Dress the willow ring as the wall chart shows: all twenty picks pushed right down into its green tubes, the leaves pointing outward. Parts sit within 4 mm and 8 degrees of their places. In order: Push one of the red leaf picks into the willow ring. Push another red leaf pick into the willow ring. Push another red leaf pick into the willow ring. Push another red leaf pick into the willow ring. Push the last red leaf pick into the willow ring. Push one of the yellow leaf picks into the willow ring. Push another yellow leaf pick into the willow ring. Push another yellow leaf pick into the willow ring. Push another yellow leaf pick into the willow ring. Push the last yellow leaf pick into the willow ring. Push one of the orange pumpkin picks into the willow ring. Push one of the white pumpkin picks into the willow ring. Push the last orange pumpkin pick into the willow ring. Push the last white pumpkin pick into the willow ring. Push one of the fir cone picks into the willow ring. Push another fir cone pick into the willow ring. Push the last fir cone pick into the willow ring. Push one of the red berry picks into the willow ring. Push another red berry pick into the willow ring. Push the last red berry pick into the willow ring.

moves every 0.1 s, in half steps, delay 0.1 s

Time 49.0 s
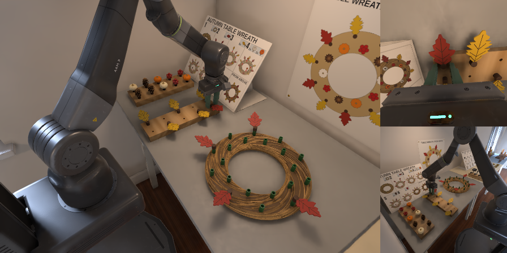C543 R517648443497600507415501448014e463520402

hold
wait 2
R497490501500500500497
R498478499500500500497
R498464499498500499506
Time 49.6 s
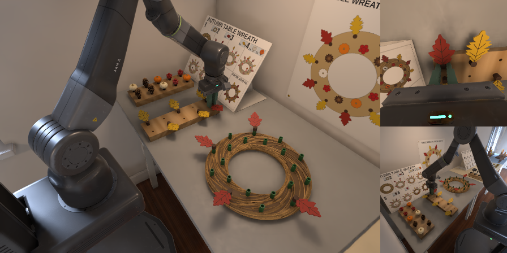C543 R517646443497600507415501448013e463519401

R499452497
R506438490500494500500
R516430477500484500500
R534436455498472499500
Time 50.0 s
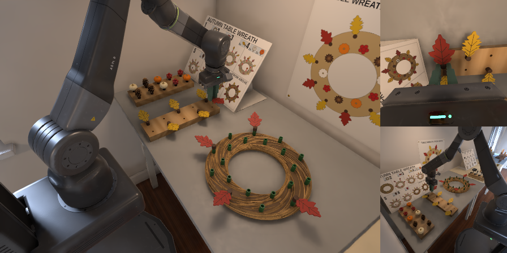C543 R519635441497600506417501445013e460513395

R553450436497466498500
R564472422498464499500
R570490416498462499500
R571500414498462496500
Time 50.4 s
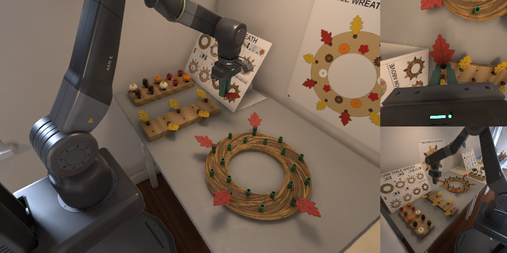C543 R531626427496600505433501426013e465511387

R571502414498462496500
R570500416498462496500
R571502414498462496500
R570502416499462497500
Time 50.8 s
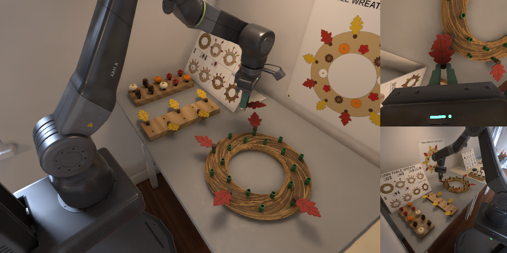C543 R547626409497600503457501410013e473513380

R570502416499462497500
R570500416499462497500
R570500416498462496500
R571500414498462496500
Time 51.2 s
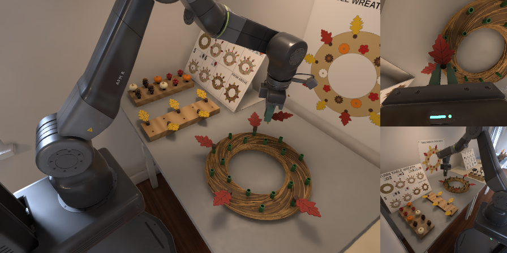C543 R563626391498600502484502401013e483518373

R570506416499462497500
R564520422499464497500
R554536435499468497500
R532540459499478497500
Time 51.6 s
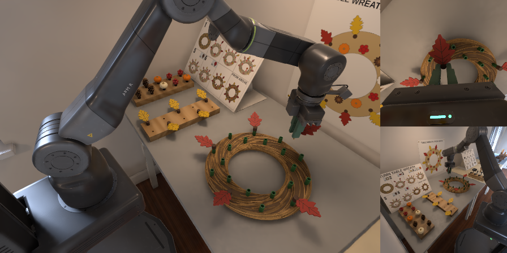C543 R579629373499600501512501401013e494526366

R513534482
R502518497
R497506501
hold
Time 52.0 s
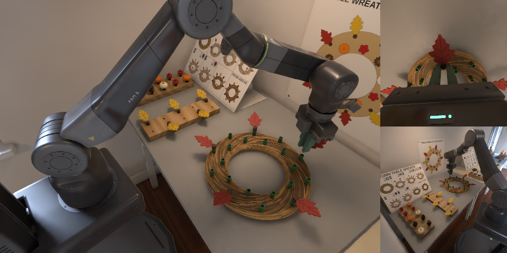C543 R582635369500600501518501402013e497528365

hold
hold
R496504500
R496508500
R496510500
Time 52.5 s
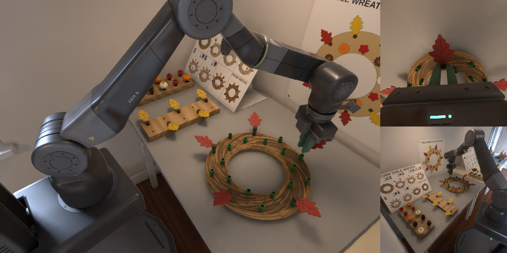C543 R582635369500600501518501402013e497529365

R496510500
R496512500
R496512500
R496510500
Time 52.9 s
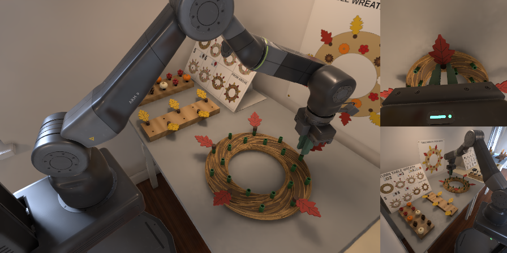C543 R582638369500600501518501402013e498530365

R496510500
R497510501
R497510501
R497508501
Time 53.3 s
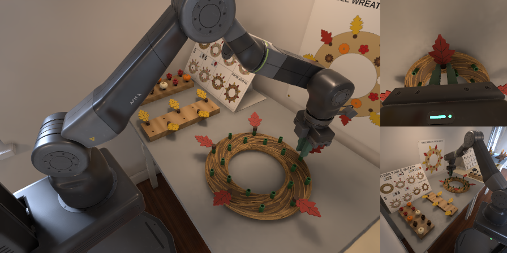C543 R582640369500600501518501402013e498531366

R495510501
R495510501
R497510501500498500515
hold
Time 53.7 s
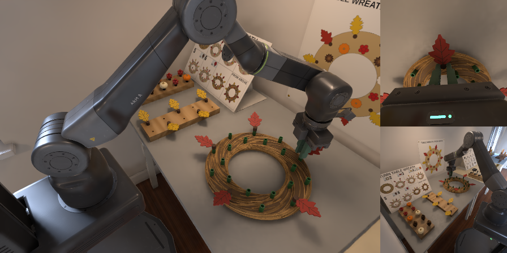C543 R582642369500600501519501402013e499531366

hold
hold
hold
hold
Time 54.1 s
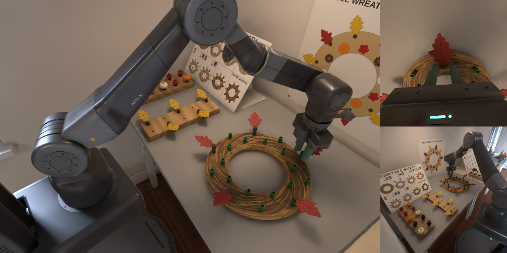C543 R582642369499600501519501402028e499532366

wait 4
R495498501
hold
R496500500
hold
hold
R497482501
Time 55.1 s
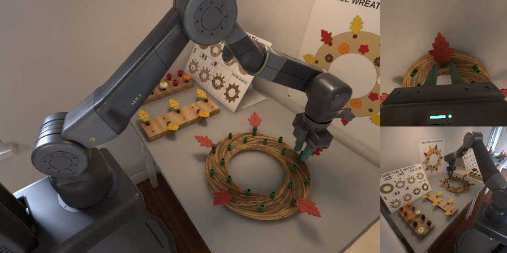C543 R582642369499600501519501402028e499531366

R493464503501502498500
R482452517501508498500
R466452536500514500500
R450462559498522499500
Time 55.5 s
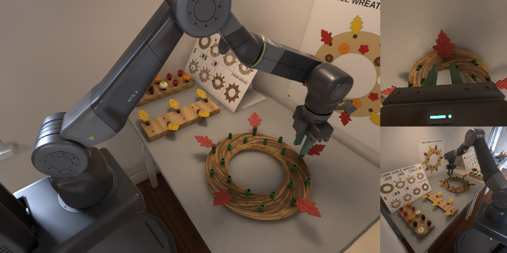C543 R578632374500600501511501401028e494526367

R436478574499530497500
R429492581499534497500
R428498583501534498500
R428500583501534498500
